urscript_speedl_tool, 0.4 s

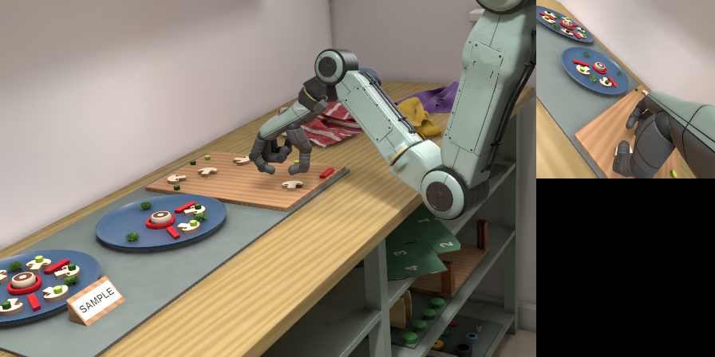R -26 569 1578, -3 100 0, -95 -3 30, 15, tips 22 33 129, 23 80 130, 8 52 89, -14 48 79. Base. Camera 627, -3 34 94, 99 10 0

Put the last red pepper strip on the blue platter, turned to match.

speedl(in_tool([-0.184, -0.122, 0.005, -0.01, 0.01, 0.11]), a=5)
rq_move(222)
set_thumb([0.000, 0.000, 0.000])
set_index([0.000, 0.000, 0.000])
set_middle([0.000, 0.000, 0.000])
set_ring([0.000, 0.000, 0.000])
set_base([0.000, 0.000, 0.000])
